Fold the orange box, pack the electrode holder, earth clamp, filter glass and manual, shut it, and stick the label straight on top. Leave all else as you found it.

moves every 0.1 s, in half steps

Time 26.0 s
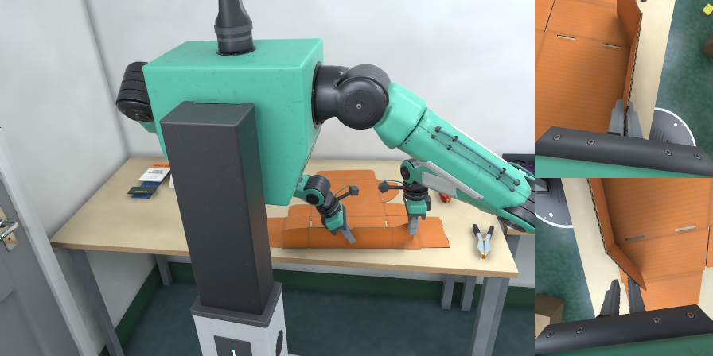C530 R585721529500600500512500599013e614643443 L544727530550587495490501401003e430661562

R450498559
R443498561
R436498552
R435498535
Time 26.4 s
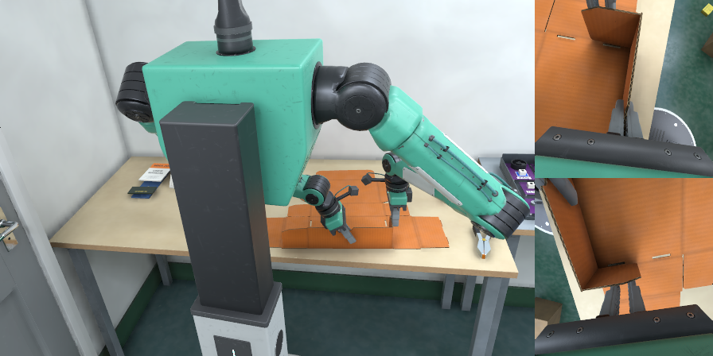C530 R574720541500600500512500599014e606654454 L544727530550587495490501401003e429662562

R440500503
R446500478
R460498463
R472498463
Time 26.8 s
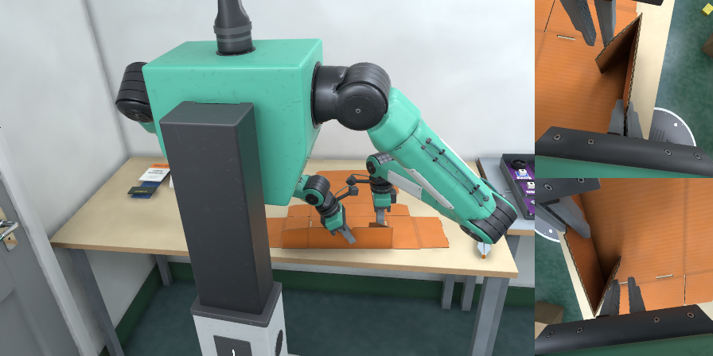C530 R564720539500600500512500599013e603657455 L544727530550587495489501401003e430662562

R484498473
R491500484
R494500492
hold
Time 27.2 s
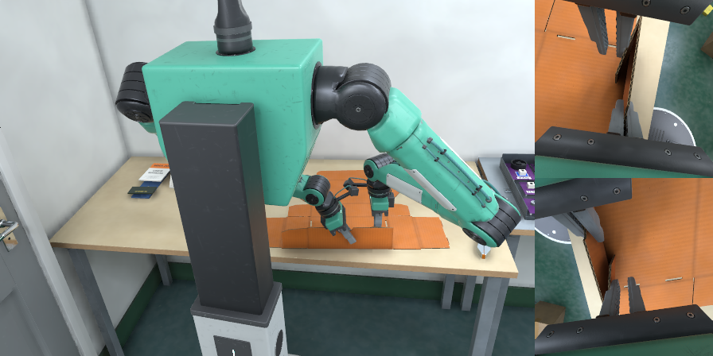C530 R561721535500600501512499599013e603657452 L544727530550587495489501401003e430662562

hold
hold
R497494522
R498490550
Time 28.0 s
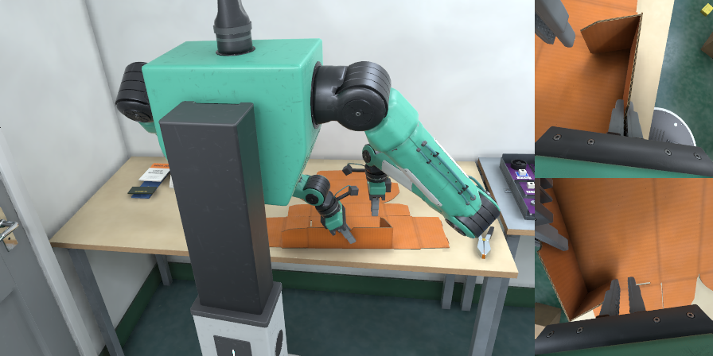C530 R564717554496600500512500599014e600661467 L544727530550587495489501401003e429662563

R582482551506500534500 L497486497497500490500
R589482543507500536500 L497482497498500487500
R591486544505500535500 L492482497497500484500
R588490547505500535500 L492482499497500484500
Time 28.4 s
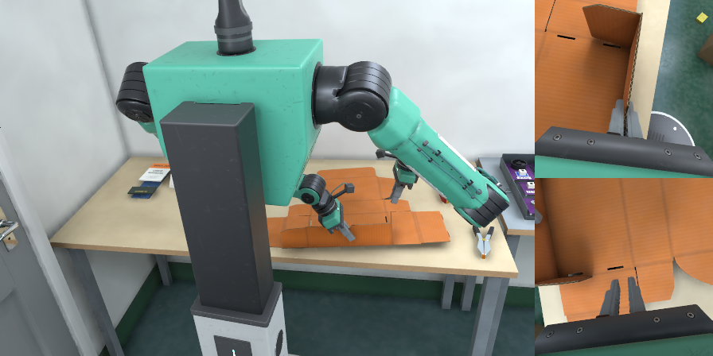C530 R583715565471596503511500599014e605656470 L543724530555583494489501401003e425662563

R586494550505502535500 L494486500496500486500
R583502549506502534500 L496490501498500489500
R566524537505500523500
R545544522502500513500 L499498497498500493500
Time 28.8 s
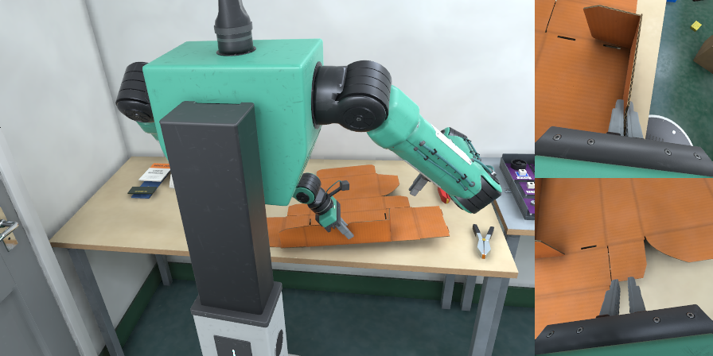C530 R600716575449586506511500599014e605654482 L542722530559581494489500401003e422662563

R523554508
R506548500500500500500 L499498497
R481538500
R464524500
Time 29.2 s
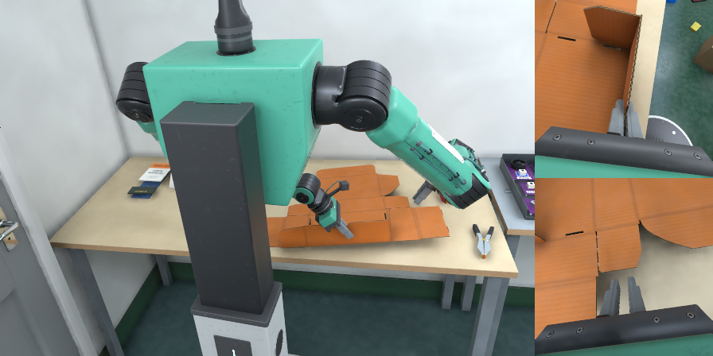C530 R602727576447585506511500599014e602656487 L542722530559580494489500401003e422662563

R457506502
R463486502
R468470500499500502500 L501500498
R473466499501500504500 L504502499499502497500
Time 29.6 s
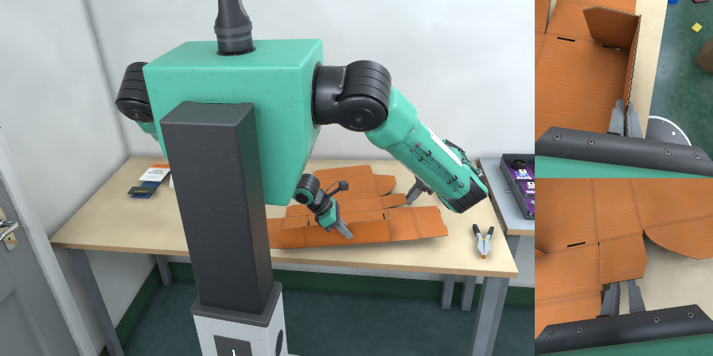C530 R595725577447585506511500599013e600657485 L542722530559580494490500400003e421663562

R474470502 L505506497501504503500
R472480501501500498500 L507510498502504507500
R465486503499500489500 L506514496501504511500
R459492503498500480500 L503514497501502511500
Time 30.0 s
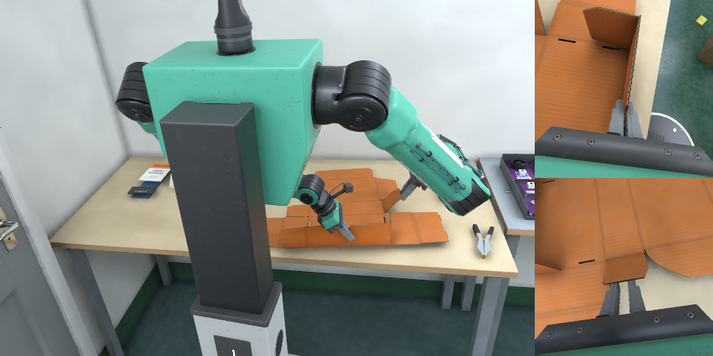C530 R590721577448585506512500599014e601658483 L543724530556583495490501401003e426662562

R450494504497500472500 L503512499501502511500
R444496504494500466500 L501510498499502508500
R437500506496500463500
R434508507496500461500
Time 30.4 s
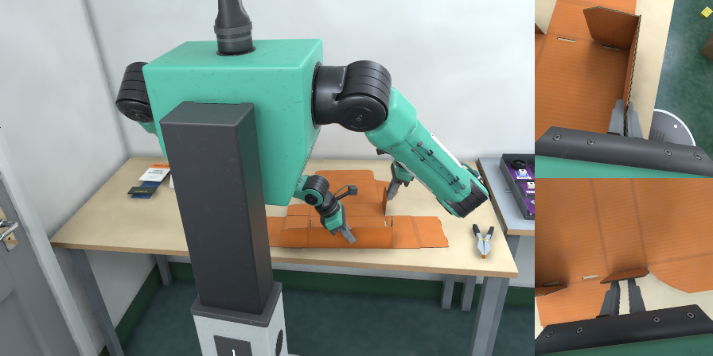C530 R578721579470595504512500599014e599659483 L544726530551586495490501401003e428662562

R437522506496500463500
R448532504495500465500
R459538503495500471500
R472538501497500478500
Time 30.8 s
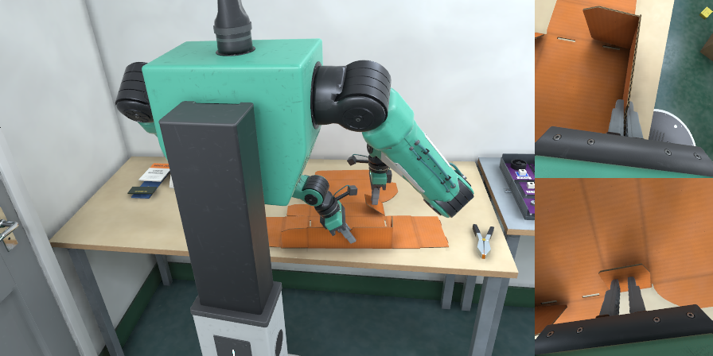C530 R568726580493600501512500599014e593662489 L544726530551586495490501401003e429662562

R485530499
R492520499
R496508499500500500500
hold
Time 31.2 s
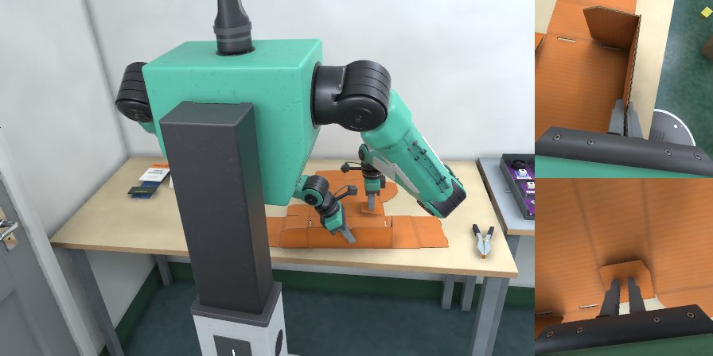C530 R565732580500600500512500599014e590664491 L544726530551586495490501401003e429662562

hold
R494494504500500500540
R492490510500500500540
R494482511500500500540
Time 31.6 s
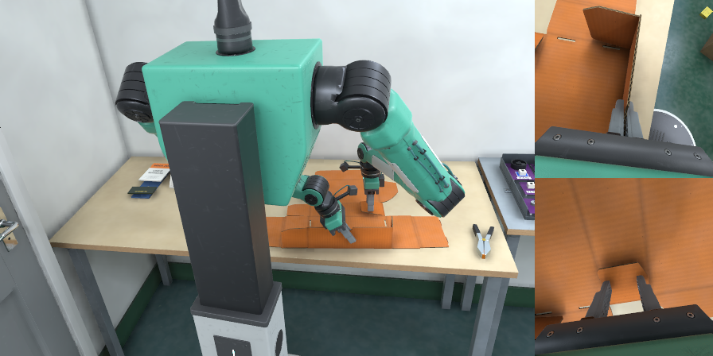C530 R565730582500600500512500599052e590664492 L544726530551586495490501401003e429662562

R501476504500500500540
R508476501500500500540 L497502497
R515482499500500500520 L499504497
R530492498 L499506497
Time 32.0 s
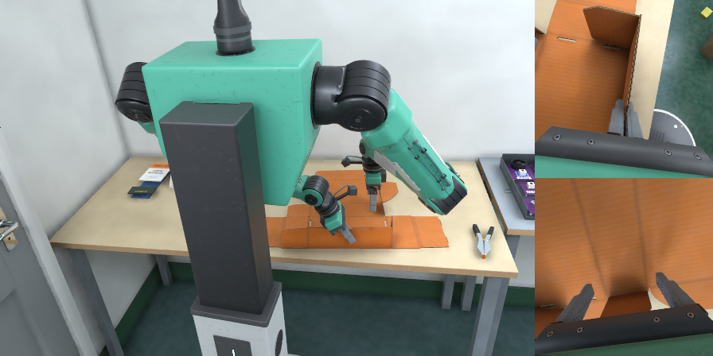C530 R567727582500600500512500599100e591663492 L544727530551586495490501401003e429662562

R546498495 L497508497
R551504492 L497508497e510492508
R546504490
R527498482
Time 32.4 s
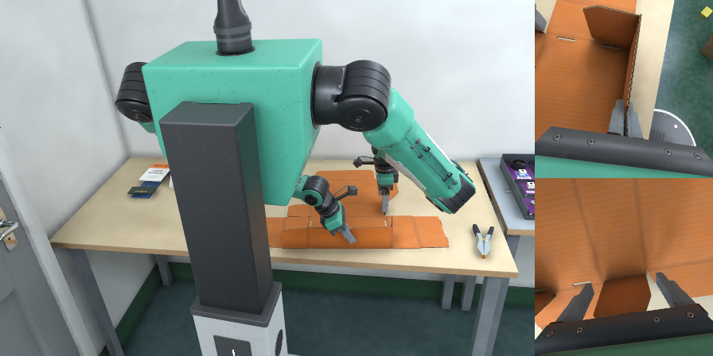C530 R576728581500600500512500599100e595660490 L544727530551586495490501401003e429662563

R507488473
R494478473 L497508497499500504500
R495470477
R494464479e508498484 L498508499
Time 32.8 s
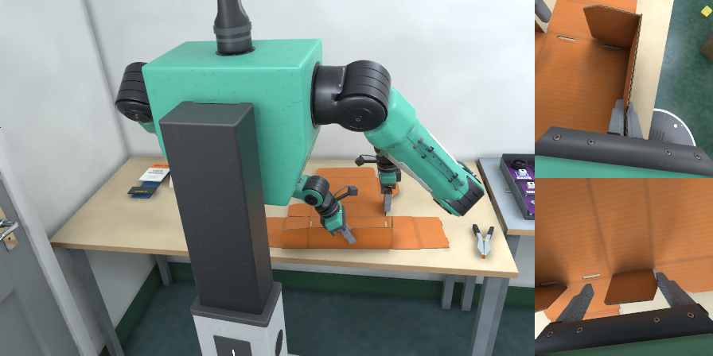C530 R577723576500600501512500599100e598659485 L544727530551586495489501401003e429662563

R496462473 L497508501499498504500
R495464465
R493468458
R493474453 L497508503501496503500
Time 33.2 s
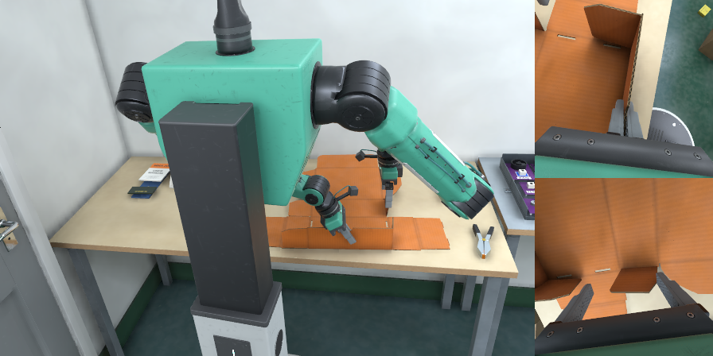C530 R576715570500600502512498599101e601658480 L544727529550586494489500401003e430661563

R492480449
R492490442 L498508506
R491498440
R491506440
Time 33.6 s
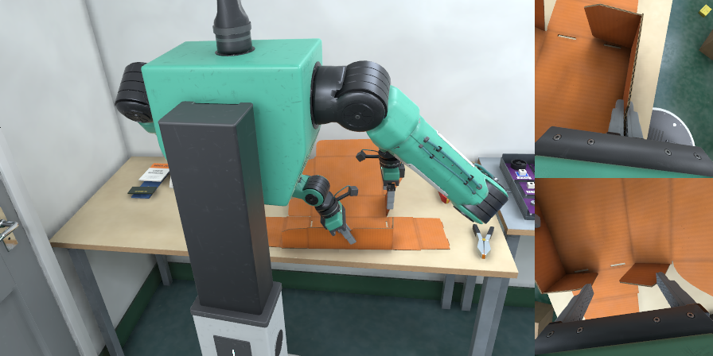C530 R575710560501600504512496599101e605655471 L544727529550586494489500401003e430661563

R491514440
R493522447
R493528451
R494534456
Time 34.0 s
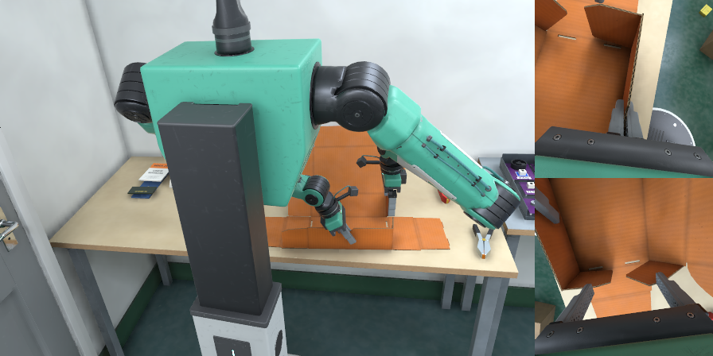C530 R574711551501600505512495599100e608653463 L544727529550586495489500401003e430661563

R495538460 L498506506
R495538471 L499504504
R496536480 L499502504499498502500
R498532487 L499500504
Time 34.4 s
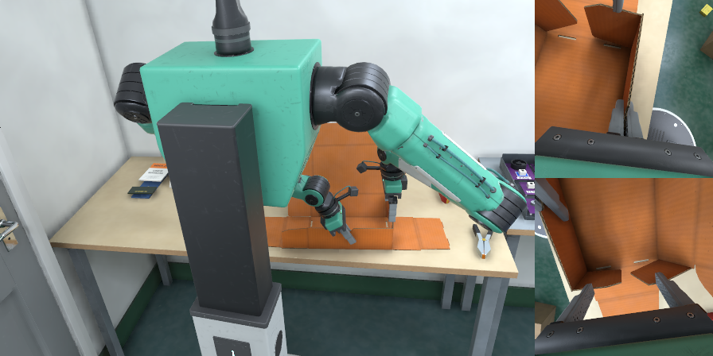C530 R574712547501600506512494599098e608652458 L544727529550586495489501401003e430661563

R499532491 L499500504499500502500
hold
L499500502
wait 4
L501500504
hold
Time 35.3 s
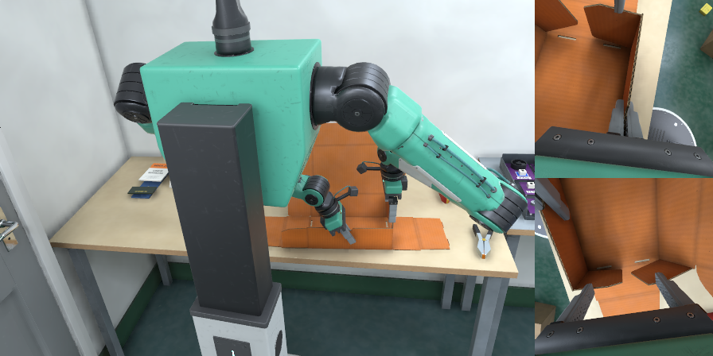C530 R574713546501600506512494599098e609652458 L544727529550586495488501401003e430661563

hold
R497530490484500503478
R496530486
R497530484484500505500
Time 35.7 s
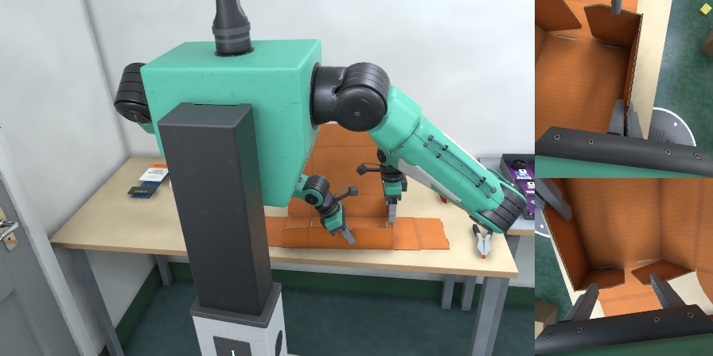C530 R573714545501600503512497599076e608652458 L544727530550586494488500401003e430661563

R497518484484500503500 L501500504
R498516482487500502500
R495514484489500502500
R497514484
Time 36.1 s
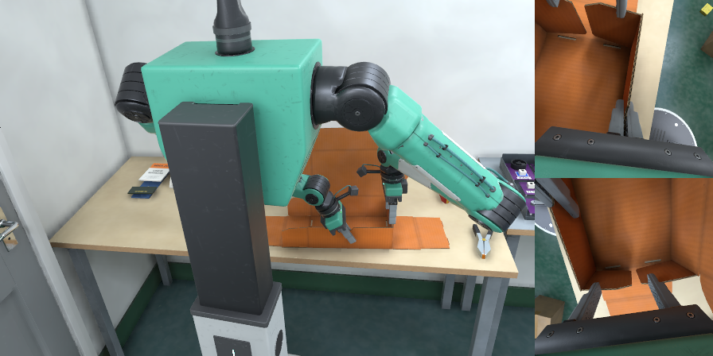C530 R573715543500600497512503599075e608652459 L544727530550586495488501401003e430661563

R496516486493500502500
R496516486
hold
hold
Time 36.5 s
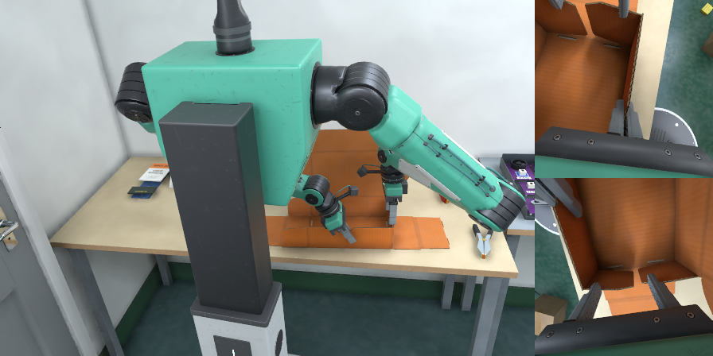C530 R573715543500600496512504599074e608652459 L544727530550586495488501401003e430661563

hold
L500500500497498501540
R496514492 L500500500497498501540
L499500497497500501540
